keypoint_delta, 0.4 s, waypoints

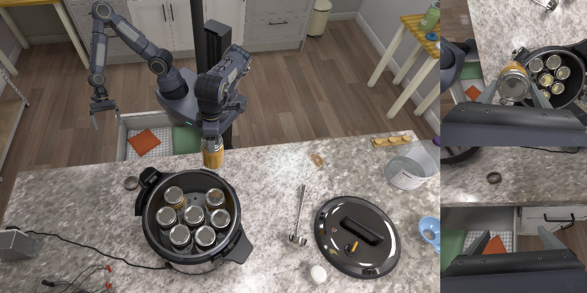R -563 1072 865, 15 74 -66, -98 1 -21, 104. L -30 734 530, 0 100 -3, -3 -3 -100, 69. Base. Camera 1168, 0 82 57, 100 1 0

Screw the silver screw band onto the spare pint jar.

R504499499499500500499499500 L505499499501501509500500490 B499501500
